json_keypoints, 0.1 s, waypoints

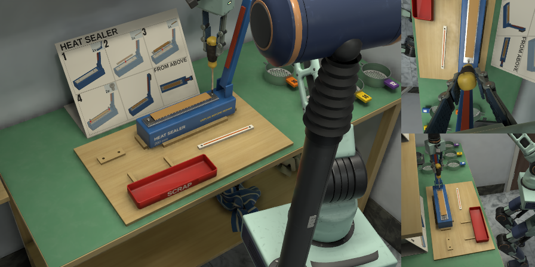R 620 53 1024, 0 -1 -100, 82 58 -1, 31. Camera -561 508 1806, 70 -25 -66, -32 -95 2
{"arm": {"points": [620.3, 53.8, 1144.0, 599.3, 38.0, 1024.1, 640.8, 67.5, 1023.8]}}

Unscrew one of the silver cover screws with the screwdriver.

{"arm": {"points": [621.1, 54.0, 1148.0, 611.0, 48.7, 1028.1, 629.3, 57.7, 1028.0]}}
